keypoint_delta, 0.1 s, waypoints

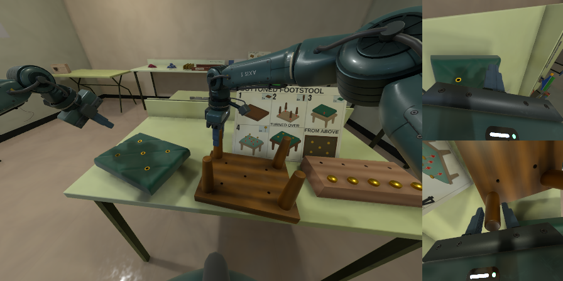R 27 289 426, 1 100 1, -36 1 -93, 40. L -378 249 461, 25 84 48, 38 -54 75, 0. Base. Camera 1203, 0 57 82, 100 0 0

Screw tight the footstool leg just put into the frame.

R501502501470502501530500494 L501500499498500502498500502 B500499500
